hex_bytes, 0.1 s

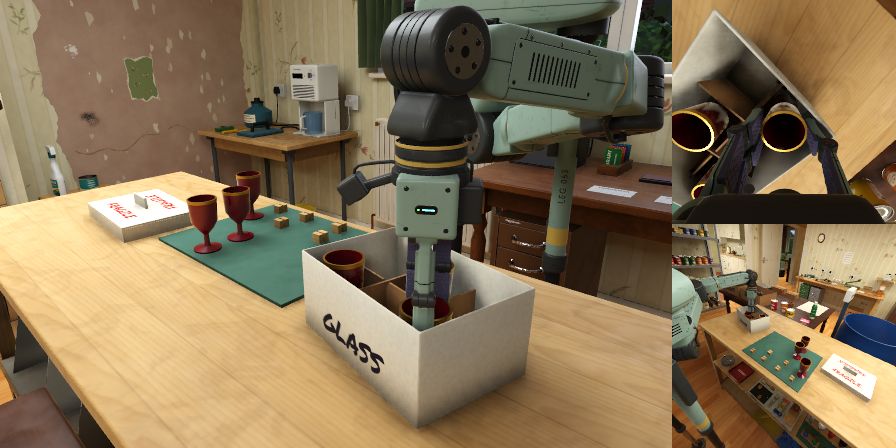R 83 249 427, 0 100 0, -24 0 -97, 50. Base. Camera 1208, -1 34 94, 100 3 0

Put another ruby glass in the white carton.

7FE7FF790800800800746800800800
